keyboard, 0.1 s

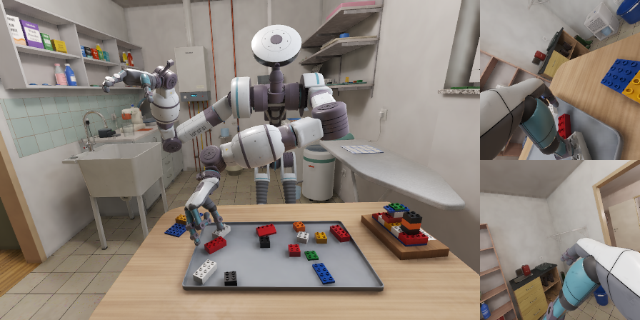R -403 -13 863, 10 54 -84, -85 -39 -36, 119, tips 21 -14 152, 30 130 154, 6 130 155. L -124 432 630, 30 89 -33, 55 12 82, 60, tips 21 -3 153, 21 -112 155, 9 -54 93. Camera 482, -1 29 96, 100 5 0

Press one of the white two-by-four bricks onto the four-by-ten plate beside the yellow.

L> d1 r4 w2 x1
